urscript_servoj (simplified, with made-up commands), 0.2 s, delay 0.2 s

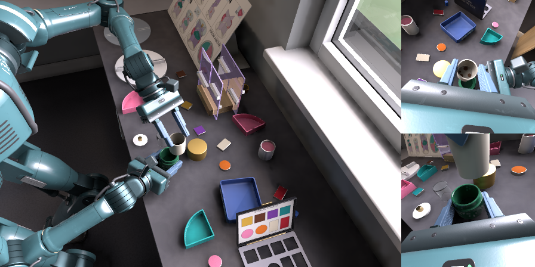R joints 6 2 -27 107 -140 51 -36, 458 68 770, 50 79 -36, 84 -54 0, 57. L joints 70 49 -75 121 -121 53 27, 482 68 879, 49 -54 -69, -74 -67 0, 43. Torso joints 288. Base. Camera 510 -493 1631, 4 61 -79, 100 1 5
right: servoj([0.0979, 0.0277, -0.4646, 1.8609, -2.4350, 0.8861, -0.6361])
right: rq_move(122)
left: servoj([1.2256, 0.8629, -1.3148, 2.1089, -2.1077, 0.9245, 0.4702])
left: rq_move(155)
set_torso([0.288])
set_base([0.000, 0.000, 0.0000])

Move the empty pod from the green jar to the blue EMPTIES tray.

right: servoj([0.0981, 0.0276, -0.4644, 1.8616, -2.4358, 0.8880, -0.6346])
right: rq_move(144)
left: servoj([1.2694, 0.6848, -1.2971, 1.7960, -2.0598, 0.9247, 0.3848])
left: rq_move(163)
